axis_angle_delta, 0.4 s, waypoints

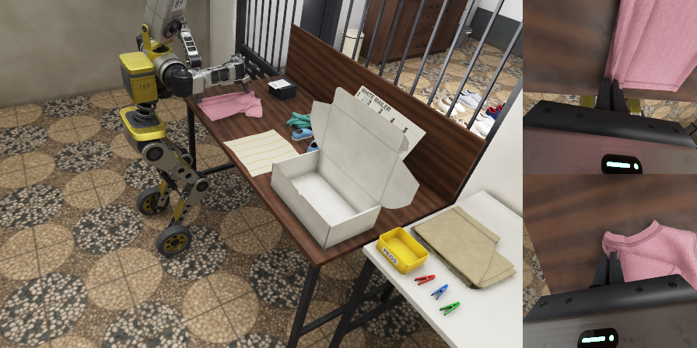R 552 97 806, 34 0 -94, -1 -100 0, 4. L 261 100 807, 0 -21 -98, -1 -98 21, 4. Base. Camera -449 -1559 1824, 44 63 -64, 85 -52 8

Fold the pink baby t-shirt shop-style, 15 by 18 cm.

right position: 0.1 -0.1 0.0; rotation: 0.38 -0.91 -0.14 0.2; gripper: 0.1
left position: 0.0 0.0 0.0; rotation: 0.94 -0.06 -0.34 0.2; gripper: 0.1
base: 0.0 0.0 0.0
